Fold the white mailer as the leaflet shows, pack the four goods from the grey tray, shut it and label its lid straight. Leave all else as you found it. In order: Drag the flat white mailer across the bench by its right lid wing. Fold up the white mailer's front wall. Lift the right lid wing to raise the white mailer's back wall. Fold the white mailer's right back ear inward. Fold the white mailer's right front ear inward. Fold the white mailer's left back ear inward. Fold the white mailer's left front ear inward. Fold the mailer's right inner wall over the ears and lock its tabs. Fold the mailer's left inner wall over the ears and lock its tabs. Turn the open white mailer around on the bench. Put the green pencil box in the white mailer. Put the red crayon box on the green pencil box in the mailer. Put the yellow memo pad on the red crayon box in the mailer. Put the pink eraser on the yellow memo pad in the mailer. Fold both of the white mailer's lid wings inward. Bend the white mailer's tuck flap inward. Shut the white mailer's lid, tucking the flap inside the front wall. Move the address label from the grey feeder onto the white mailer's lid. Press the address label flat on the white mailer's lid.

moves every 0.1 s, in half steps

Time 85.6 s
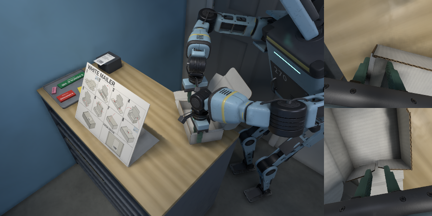C545 R536696457498600500402498482028e556625529 L538707403501599486482514597034e592627362

L503520494496500499495
L500510497507502507500
R501518504 L496506499513502513497
L494500497516500515500
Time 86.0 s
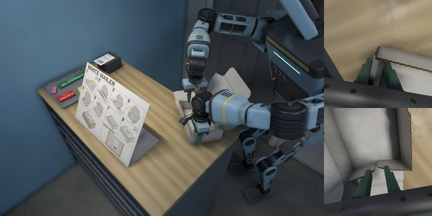C545 R536696457499600500402499482028e556625529 L539709402497599489483510598028e593627359

L491498497513500518500
L490498496505500524500
L490498496498502531500e512480479
L490498496495502534500e510474487
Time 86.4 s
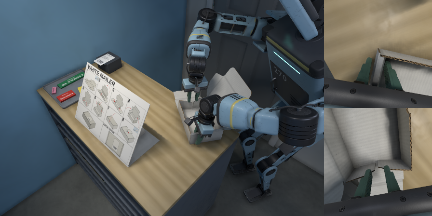C545 R536696457498600500402498482028e557625529 L537709402482598494482502598028e596625352

L491498497493500533500e508484489
L489498497495500534500e506492491
L491500497495500531490
L493498499496500518500
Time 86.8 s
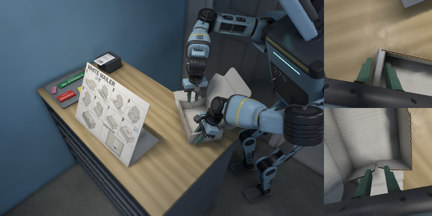C545 R536696457498600500402498482028e556625529 L536708402455589491482502598023e598622350

L496500496499500507486
L499502496
L499502499500500500495
L500502497499500499495
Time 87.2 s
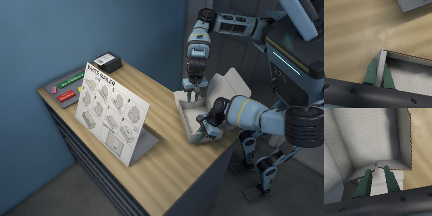C545 R536696457498600500402498482028e556625529 L535708401452587490482501598009e598622349

L499502496
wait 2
L499502496499500499504
L499504496500498497500
L499512496
L499520496
L499528496
